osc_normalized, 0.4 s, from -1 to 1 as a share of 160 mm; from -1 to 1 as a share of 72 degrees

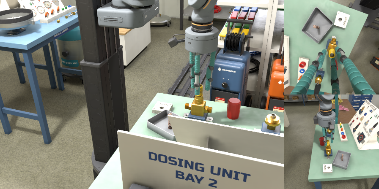R 489 -394 125, 0 0 -100, -85 52 -1, 39. Camera 694 -1343 654, -35 80 -50, 93 37 -5

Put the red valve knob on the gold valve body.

[0.116, 0.050, 0.183, 0.002, 0.004, 0.000, 0.25]
